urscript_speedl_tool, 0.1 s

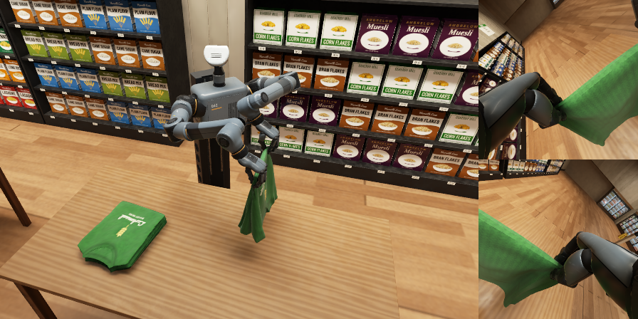R 65 817 955, 0 100 -1, 95 -1 -31, 3, tips 16 31 124, 24 51 125, 6 50 125, -13 47 121. L 128 817 1164, 0 100 -1, -95 1 31, 3, tips 16 -30 124, 24 -48 124, 6 -51 126, -13 -48 121. Base. Camera 1253, 0 60 80, 100 0 0

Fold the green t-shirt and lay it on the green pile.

speedl(in_tool([0.000, 0.000, 0.000, 0.00, 0.00, 0.00]), a=5) # right
rq_move(255) # right
set_thumb([0.000, 0.000, 0.000]) # right
set_index([0.000, 0.000, 0.000]) # right
set_middle([0.000, 0.000, 0.000]) # right
set_ring([0.000, 0.000, 0.000]) # right
speedl(in_tool([0.000, 0.000, 0.000, 0.00, 0.00, 0.00]), a=5) # left
rq_move(255) # left
set_thumb([0.000, 0.000, 0.000]) # left
set_index([0.000, 0.000, 0.000]) # left
set_middle([0.000, 0.000, 0.000]) # left
set_ring([0.000, 0.000, 0.000]) # left
set_base([0.000, 0.000, 0.00])
